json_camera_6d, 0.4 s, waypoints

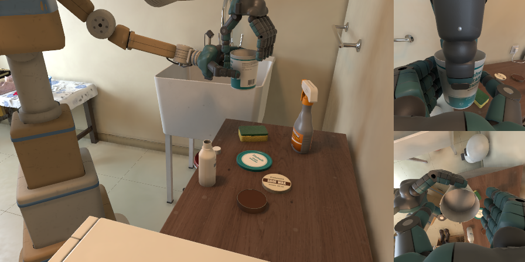R 169 -289 1043, 1 88 47, 83 25 -49, 124, tips 0 -77 180, 43 73 183, 14 73 183, -14 73 183, -43 73 183. L 163 -225 1083, 83 32 -46, -56 40 -73, 90, tips 0 60 180, 43 -56 184, 14 -56 184, -14 -56 184, -43 -56 184. Camera 523, -1 -88 -47
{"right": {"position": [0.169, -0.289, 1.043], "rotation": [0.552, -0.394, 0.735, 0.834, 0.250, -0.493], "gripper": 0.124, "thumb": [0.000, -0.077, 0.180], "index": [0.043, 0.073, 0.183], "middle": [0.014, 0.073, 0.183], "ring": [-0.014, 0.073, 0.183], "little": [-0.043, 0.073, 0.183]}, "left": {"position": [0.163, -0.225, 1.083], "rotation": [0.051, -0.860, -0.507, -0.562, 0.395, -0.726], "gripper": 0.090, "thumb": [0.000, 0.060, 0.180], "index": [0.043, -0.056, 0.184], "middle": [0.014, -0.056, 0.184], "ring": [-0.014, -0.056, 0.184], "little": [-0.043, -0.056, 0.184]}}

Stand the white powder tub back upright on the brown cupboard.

{"right": {"position": [0.170, -0.271, 1.052], "rotation": [0.553, -0.397, 0.733, 0.833, 0.247, -0.495], "gripper": 0.087, "thumb": [0.000, -0.057, 0.180], "index": [0.043, 0.054, 0.184], "middle": [0.014, 0.054, 0.184], "ring": [-0.014, 0.054, 0.184], "little": [-0.043, 0.054, 0.184]}, "left": {"position": [0.163, -0.226, 1.083], "rotation": [0.050, -0.861, -0.507, -0.563, 0.395, -0.726], "gripper": 0.075, "thumb": [0.000, 0.031, 0.177], "index": [0.043, -0.041, 0.183], "middle": [0.014, -0.041, 0.183], "ring": [-0.014, -0.041, 0.183], "little": [-0.043, -0.042, 0.183]}}
